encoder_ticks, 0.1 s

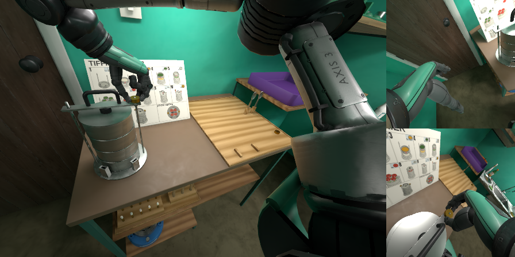R joints 141 17 -120 82 104 -108 132, 543 -136 246, -1 0 -100, 14 -99 0, 18, tips 15 31 124, 24 62 125, 6 64 125, -10 41 57, -21 41 52. L joints 81 62 -32 125 73 -106 47, 458 244 282, 0 0 -100, -100 0 0, 96, tips 15 12 123, 21 -106 124, 4 -106 125, -13 -107 122, -28 -104 102. Torso joints 184. Base. Head -35 29. Camera 163 -52 440, 60 -50 -62, -56 -82 12
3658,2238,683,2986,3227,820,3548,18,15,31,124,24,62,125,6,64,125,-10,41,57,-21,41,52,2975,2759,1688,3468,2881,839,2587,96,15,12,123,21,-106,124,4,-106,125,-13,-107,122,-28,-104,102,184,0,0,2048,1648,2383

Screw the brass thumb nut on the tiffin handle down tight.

3661,2248,687,3002,3217,831,3526,3,16,36,123,23,60,124,6,61,124,-10,42,56,-21,40,52,2975,2759,1688,3468,2881,839,2586,96,15,12,123,21,-106,124,4,-106,125,-13,-107,122,-28,-104,102,184,0,0,2048,1650,2382
